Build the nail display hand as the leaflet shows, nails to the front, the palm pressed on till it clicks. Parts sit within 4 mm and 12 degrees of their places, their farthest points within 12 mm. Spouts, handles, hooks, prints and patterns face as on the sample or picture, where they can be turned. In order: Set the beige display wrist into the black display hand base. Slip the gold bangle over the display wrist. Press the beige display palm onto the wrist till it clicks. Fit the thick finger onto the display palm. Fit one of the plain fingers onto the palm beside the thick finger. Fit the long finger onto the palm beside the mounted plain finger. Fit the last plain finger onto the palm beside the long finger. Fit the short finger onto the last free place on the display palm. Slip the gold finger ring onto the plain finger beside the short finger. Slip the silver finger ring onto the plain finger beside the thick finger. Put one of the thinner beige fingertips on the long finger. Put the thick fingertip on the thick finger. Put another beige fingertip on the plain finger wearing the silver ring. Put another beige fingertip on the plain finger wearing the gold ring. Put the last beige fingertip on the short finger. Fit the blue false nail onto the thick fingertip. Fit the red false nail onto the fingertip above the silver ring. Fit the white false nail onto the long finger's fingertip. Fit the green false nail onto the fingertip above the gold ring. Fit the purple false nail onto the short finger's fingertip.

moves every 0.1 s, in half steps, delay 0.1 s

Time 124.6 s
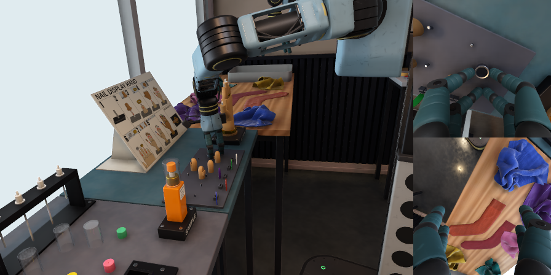C521 R576539613500600500404500472112t519434631i519566631m481566631r481434631e649498594 L502602488509600501489500599021t519518631i519481631m481494632r481508632e509513420

Lt500496499i500506498m500506497r500496497
hold
Li500505499
hold
hold
L500492498
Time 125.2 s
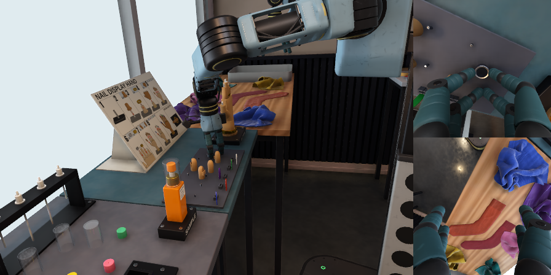C521 R576539613500600500404500472112t519434631i519566631m481566631r481434631e649498594 L502602488509600501489500599019t519517631i519482631m481495631r481508630e509513420

L500482498
L502464498500502500500
L502446502500506500500
L504422508500518500500
L506402514500532500500
